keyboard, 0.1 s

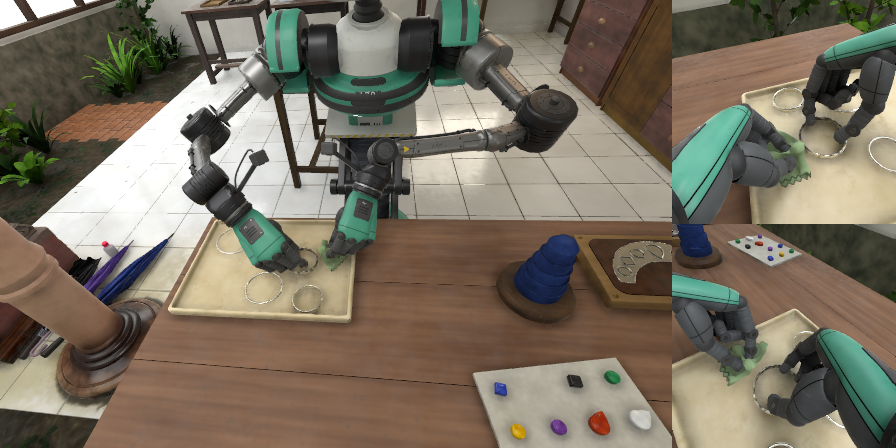R -120 482 405, 42 88 24, 47 2 -88, 17, tips 15 25 124, 15 69 126, 7 43 74, -10 40 66, -21 39 59. L -54 492 424, -50 87 2, 5 0 100, 0, tips 15 -43 124, 16 -59 125, 7 -45 62, -10 -43 56, -22 -42 51. Base. Camera 515, -6 70 71, 100 9 0

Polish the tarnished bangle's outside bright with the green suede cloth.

R> f2 e9 L> s5 e2
